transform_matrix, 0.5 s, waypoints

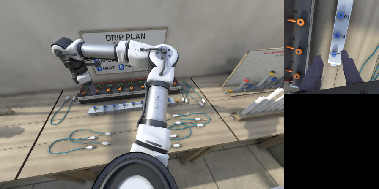R 693 183 187, 5 -13 -99, -93 -38 1, 32. Base. Head -9 46. Camera 249 -12 574, 68 -11 -72, -15 -99 0
matrix: 0.373 -0.927 0.046 0.693 -0.918 -0.376 -0.127 0.183 0.135 0.005 -0.991 0.187; gripper: 0.032
base: 0.000 0.000 0.000
head: -0.155 0.809

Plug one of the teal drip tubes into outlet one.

matrix: -0.378 -0.924 0.052 0.727 -0.913 0.382 0.146 0.236 -0.155 0.007 -0.988 0.170
